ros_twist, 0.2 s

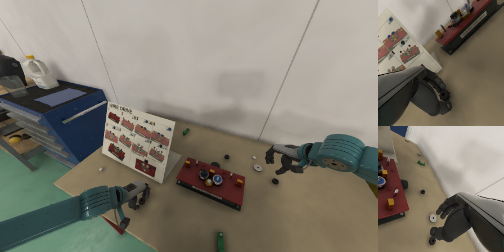R 409 -370 162, 0 0 -100, 100 0 0, 32, tips 15 23 124, 24 71 125, 6 70 125. L 402 159 19, 0 0 -100, -87 50 0, 34, tips 15 -22 124, 24 -71 125, 6 -71 125. Base. Camera 131 -9 601, 79 -9 -61, -11 -99 0

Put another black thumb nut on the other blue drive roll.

right_twist: {linear: {x: 0.000, y: 0.000, z: 0.000}, angular: {x: 0.00, y: 0.00, z: 0.00}}
right_gripper: {position: 0.032}
right_thumb: {thumb_x: 0.000, thumb_y: 0.000, thumb_z: 0.000}
right_index: {index_x: 0.000, index_y: 0.000, index_z: 0.000}
right_middle: {middle_x: 0.000, middle_y: 0.000, middle_z: 0.000}
left_twist: {linear: {x: 0.000, y: 0.000, z: 0.000}, angular: {x: 0.00, y: 0.00, z: 0.00}}
left_gripper: {position: 0.025}
left_thumb: {thumb_x: -0.001, thumb_y: -0.024, thumb_z: 0.000}
left_index: {index_x: 0.000, index_y: 0.021, index_z: 0.000}
left_middle: {middle_x: 0.000, middle_y: 0.026, middle_z: 0.000}
cmd_vel: {linear: {x: 0.000, y: 0.000}, angular: {z: 0.00}}
